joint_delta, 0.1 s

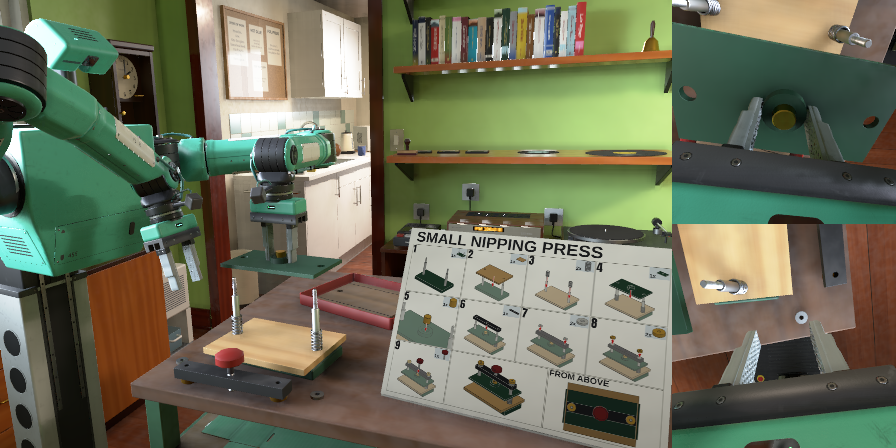R joints 118 15 -113 133 85 -66 -69, 390 -14 166, 26 2 -96, 10 -100 0, 52. L joints 94 38 -89 114 -86 93 -13, 515 135 190, 0 1 -100, -100 -2 0, 44. Torso joints 684. Base. Camera 1148 -758 483, -48 85 -21, 88 48 -3

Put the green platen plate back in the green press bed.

R495497495501491502507500 L494431505447493501514490 T504 B500500500
